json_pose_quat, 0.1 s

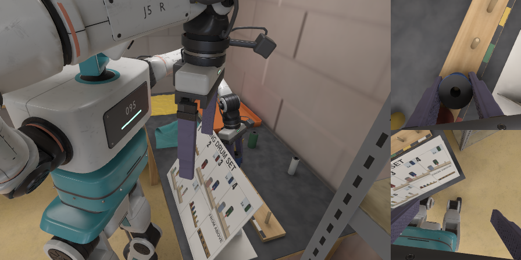R 355 -113 438, 0 0 -100, 0 -100 0, 128. L 419 304 70, 25 -11 -96, -39 -92 0, 46. Base. Camera 440 -461 714, -21 81 -55, 96 28 5
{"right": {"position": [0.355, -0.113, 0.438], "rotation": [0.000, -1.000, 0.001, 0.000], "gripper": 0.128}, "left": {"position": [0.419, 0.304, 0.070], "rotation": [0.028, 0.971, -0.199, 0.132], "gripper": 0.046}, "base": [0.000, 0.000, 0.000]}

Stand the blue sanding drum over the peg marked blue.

{"left": {"position": [0.419, 0.304, 0.062], "rotation": [0.028, 0.971, -0.198, 0.133], "gripper": 0.067}}
